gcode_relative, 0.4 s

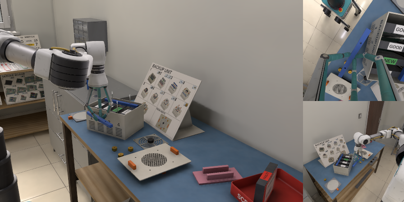R 425 -235 943, -1 -1 -100, 99 12 -1, 12, tips 0 -17 199, 7 8 197, -7 8 197. Base. Camera -37 -1368 1463, 51 79 -35, 84 -54 1

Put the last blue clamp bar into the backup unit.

G91 G1 X31.6 Y31.1 Z57.7 A-0.3 B0.6 C8.6 S0.0
